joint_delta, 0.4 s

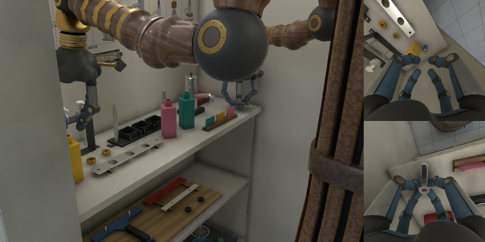R joints 63 -1 -41 85 -1 -84 -55, 495 -400 880, 0 0 -100, 83 55 0, 24, tips 0 -21 177, 21 0 178, 0 22 177, -22 0 178. L joints -57 -22 60 115 13 -99 14, 467 403 1045, 8 10 -99, -97 -20 -10, 35, tips 0 27 179, 27 0 179, 0 -27 179, -27 0 179. Torso joints 715. Base. Camera -252 820 1354, 61 -70 -37, -75 -66 -1

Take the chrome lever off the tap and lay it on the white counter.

R498501501488498513502486t501528481i457498466m500459469r542499468 L500500501500500500500499t500500500i500500500m500500500r499500500 B500500500
